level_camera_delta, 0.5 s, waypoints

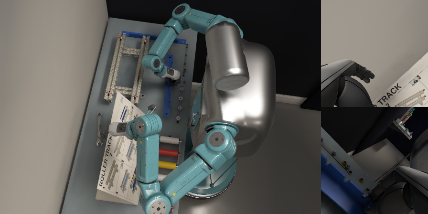R 119 1530 845, 0 100 0, 100 0 -6, 0, tips 15 40 125, 21 54 126, 5 55 125. L -97 1223 439, 0 100 0, 99 0 -14, 96, tips 15 12 123, 21 -106 124, 4 -106 125. Base. Camera 2365, 4 91 42, 100 -4 0

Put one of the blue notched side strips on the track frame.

R467427514500564500501t501514495i499491497m499496498 L500500500 B500500500
